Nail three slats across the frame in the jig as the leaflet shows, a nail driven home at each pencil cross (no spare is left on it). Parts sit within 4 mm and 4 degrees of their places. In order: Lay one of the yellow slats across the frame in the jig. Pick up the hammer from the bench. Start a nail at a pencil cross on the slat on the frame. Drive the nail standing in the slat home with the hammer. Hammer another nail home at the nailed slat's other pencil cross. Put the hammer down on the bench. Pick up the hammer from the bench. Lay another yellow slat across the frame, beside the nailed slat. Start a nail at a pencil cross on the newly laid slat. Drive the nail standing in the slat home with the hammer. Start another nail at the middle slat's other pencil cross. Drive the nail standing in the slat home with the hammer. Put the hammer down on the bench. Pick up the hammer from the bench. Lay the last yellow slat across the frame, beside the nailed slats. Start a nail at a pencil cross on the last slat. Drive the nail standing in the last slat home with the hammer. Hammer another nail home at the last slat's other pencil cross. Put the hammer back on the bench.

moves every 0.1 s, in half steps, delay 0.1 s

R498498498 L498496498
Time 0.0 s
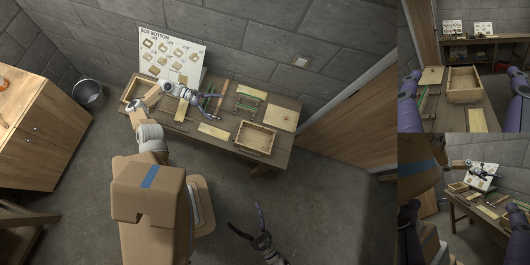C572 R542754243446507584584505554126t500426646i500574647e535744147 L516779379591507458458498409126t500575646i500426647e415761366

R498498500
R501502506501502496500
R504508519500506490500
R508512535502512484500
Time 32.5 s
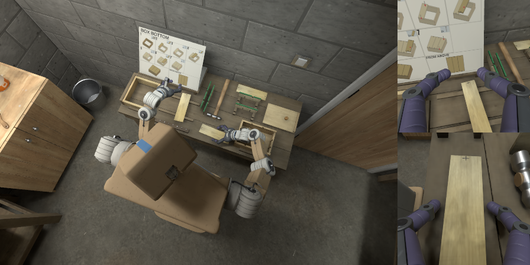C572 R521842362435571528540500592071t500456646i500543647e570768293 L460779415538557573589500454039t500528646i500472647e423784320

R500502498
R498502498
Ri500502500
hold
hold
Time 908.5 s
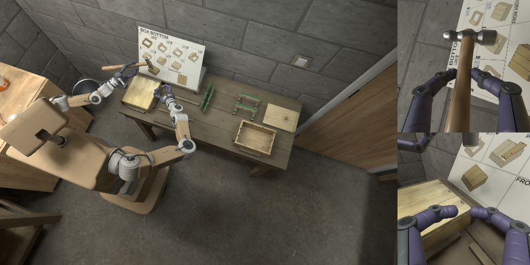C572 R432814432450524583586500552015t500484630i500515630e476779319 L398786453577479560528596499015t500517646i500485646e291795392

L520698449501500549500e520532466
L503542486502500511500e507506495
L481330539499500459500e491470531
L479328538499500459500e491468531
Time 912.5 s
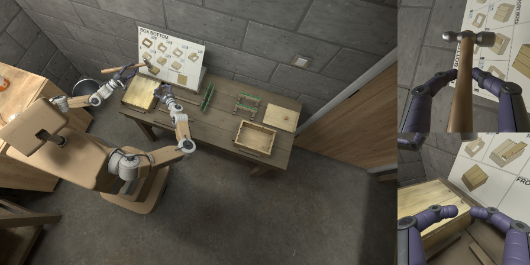C572 R431815432450524583586500552015t500484630i500515630e476779319 L397788450577477560525597505015t500518646i500486645e291797391

L505542487500500510500e507502495
L478336534505500460500e489472532
L473330537505500458500
L488444509501500486500
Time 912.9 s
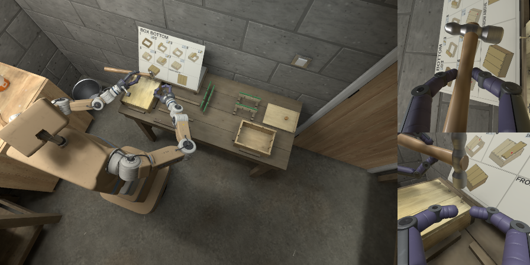C572 R432815431450524583586500552015t500484630i500515630e476779319 L398789449577478560524597506015t500518646i500486646e291796391

L515616471496500528500
L525696452495500548500
L504546484500500510500e506504493
L476334533505500460500e486468536
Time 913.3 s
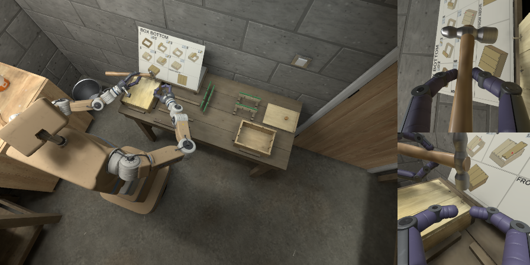C572 R431815431450524583586500552015t500484630i500515630e476779319 L400810445580493560507600503016t500517646i500485646e293801386

L475328537505500460500t500470485i500535479
L487426513502500482500
hold
hold
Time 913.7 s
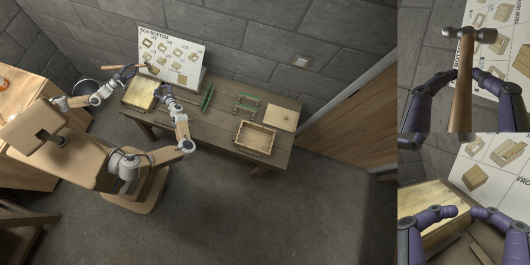C572 R431815432450524583586500552015t500484630i500515630e476779319 L397786450577476560526596505016t500518646i500485646e291796391

Li500537477
hold
L498494502498500498500
L502494519488502497500
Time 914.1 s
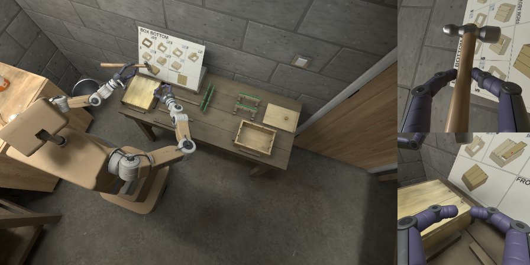C572 R432815431450524583586500552015t500484630i500515630e476779319 L397786450577476560526596506016t500518646i500485646e291796391

L507492532480504497500
L504492526484502498500
hold
hold
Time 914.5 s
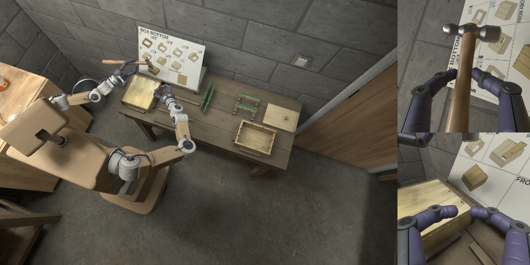C572 R432815432450524583586500552015t500484630i500515630e476779319 L399786455577481561527596495016t500518646i500485646e292794393

hold
hold
hold
hold
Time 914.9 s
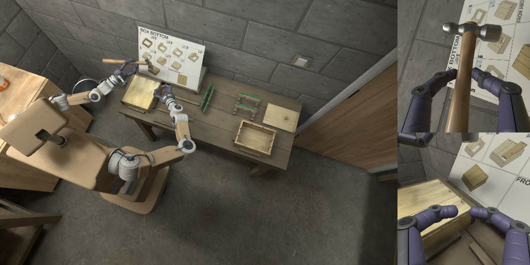C572 R432815431450524583586500552015t500484630i500515630e476779319 L398786455577482561527596495016t500518646i500485646e291794393

L499516494501500504500
L510624467503500530500
L516700448505500548500e523532464
L502540484502500511500
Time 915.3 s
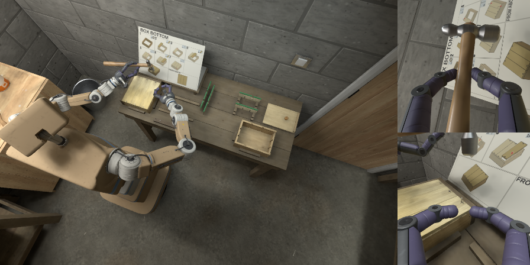C572 R431815431450524583586500552015t500484630i500515630e476779319 L399797453579489561517598496015t500517646i500485646e292796391

L485336538497500460500
L483332539495502460500
L490444508499502485500
L508618467504500528500e510518482
